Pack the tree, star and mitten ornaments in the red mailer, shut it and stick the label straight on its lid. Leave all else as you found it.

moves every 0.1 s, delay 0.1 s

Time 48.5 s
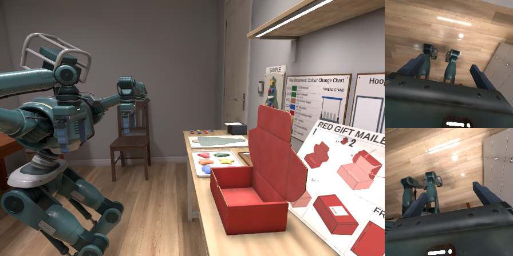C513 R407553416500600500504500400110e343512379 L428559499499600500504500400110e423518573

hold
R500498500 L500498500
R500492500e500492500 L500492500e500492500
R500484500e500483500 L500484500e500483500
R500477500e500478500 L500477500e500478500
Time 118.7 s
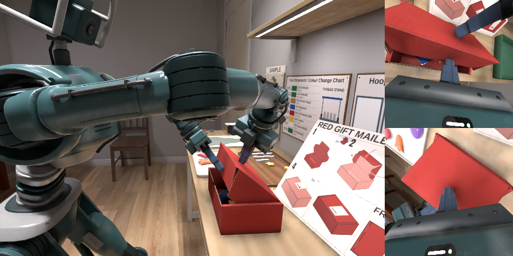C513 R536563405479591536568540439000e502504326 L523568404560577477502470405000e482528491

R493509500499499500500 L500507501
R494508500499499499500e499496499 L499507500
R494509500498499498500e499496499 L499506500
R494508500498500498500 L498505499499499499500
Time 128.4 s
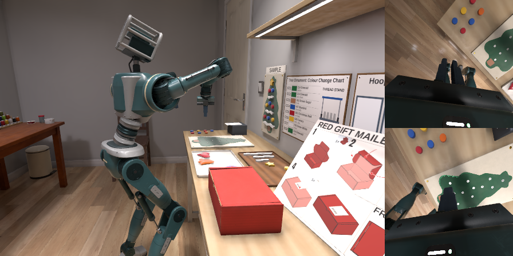C513 R522561605501599516600500495000e537487525 L473550638514599510559499419012e403512671

hold
L507499506506506498500
L515497511512513497500
L525495517518519495500
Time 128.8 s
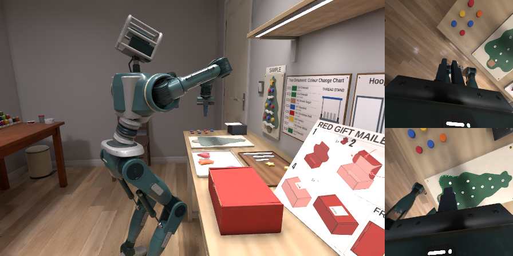C513 R522561605501599517600500495000e537487525 L475549639517598514554503416012e403512671

L534493521522523493500
L541493521525526492500
L545494519526527492500
L548494517526527492500e513497497
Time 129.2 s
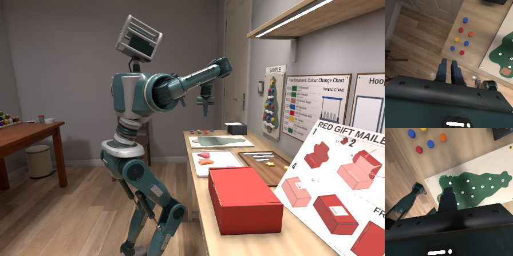C513 R522561605501599517600500495000e537487525 L489547648534587536525529407012e409511671

L550495514526527492500
L552496512526527492500
L554498508526527492500
L555500504526527491500
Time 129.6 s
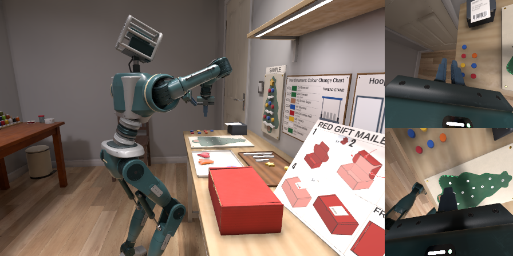C513 R522561605501599516600500495000e537487525 L511545654560565547495561421012e415511669

L555501501526528491500
L555503497526528491500e515510496
L554505493526527491500e519510494
L551508488526527492500
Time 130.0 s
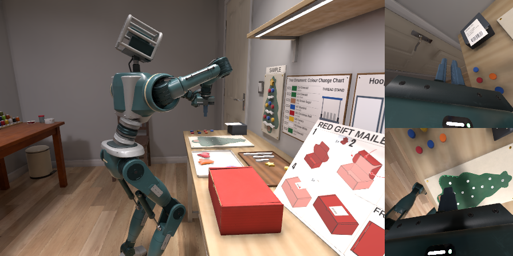C513 R522561605501599517600500495000e537487525 L534546654583539538480587455012e421515667

L547509485524526492500
L536507486519521494500
L524507489514515496500
L513504493508508497500
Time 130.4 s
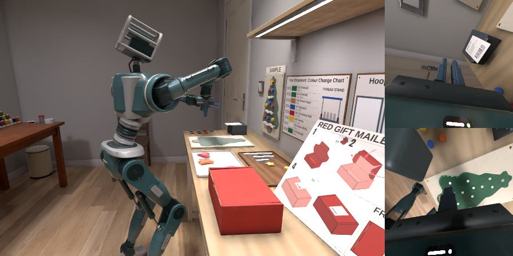C513 R522561605501599516600500495000e537488525 L552549649596522518480598492012e430521664

hold
L500500500
hold
L500503500499500500507
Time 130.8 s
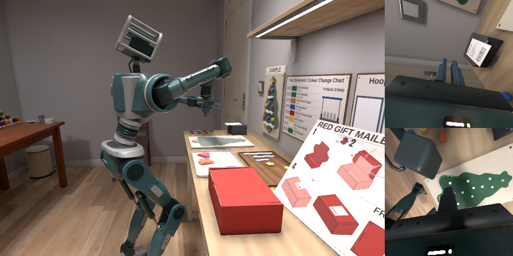C513 R522561605501599517600500495000e537488525 L554550648597519515481598497012e431524663

L502513497
L504526494500500500516
L505540492
L507549491500501500508
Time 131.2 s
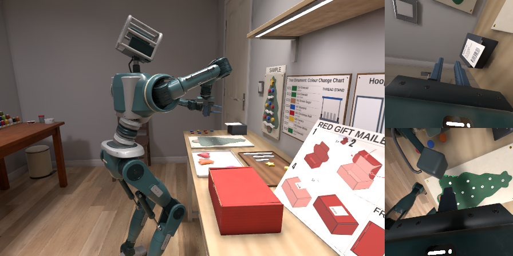C513 R522561605501599517600500495000e537488525 L555557646597519515481598497031e432528662

L510548492e509536483
L513541495499500500495e511530481
L516529499e513523481
L518520502500500500493e514517482
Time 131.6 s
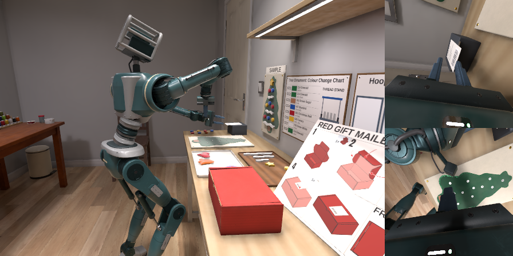C513 R522561605501599517600500495000e537487525 L560576643597520514481598497030e436543655

L518512503e515509484
L516507502
L510502501
hold
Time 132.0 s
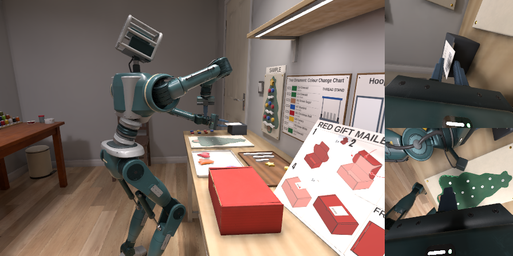C513 R522561605501599516600500495000e537487525 L567581644597519514481598497024e442548648

hold
L499500501500500500476
L500500501
hold
hold
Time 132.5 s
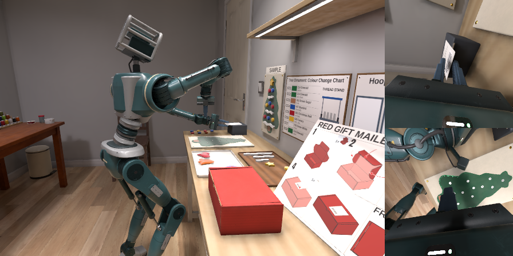C513 R522561605501599517600500495000e537487525 L567581645597519514481598497013e442549647

hold
hold
hold
hold
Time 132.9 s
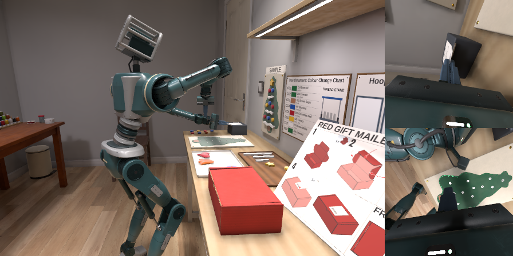C513 R522561605501599517600500495000e537487525 L567580645597519514482598497000e443549647

hold
hold
L494499499
L488495498
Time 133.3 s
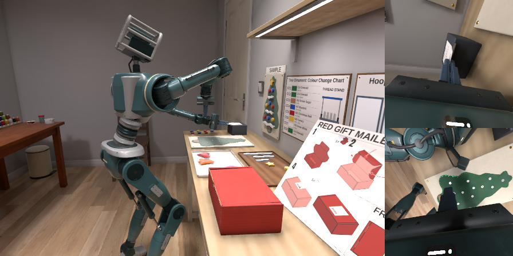C513 R522561605501599517600500495000e537487525 L567580645597518514482598497000e443549647

L483491498
L487484499
L491474498
L491463498
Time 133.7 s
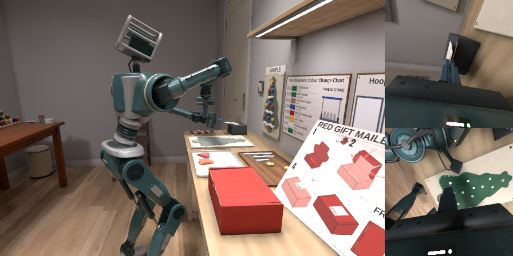C513 R522561605501599517600500495000e537487525 L562577644597519514481598497000e438545652

L488455499
L483454498501500500500e488461518
L472464494507501499500e481468518
L461478491513502498500
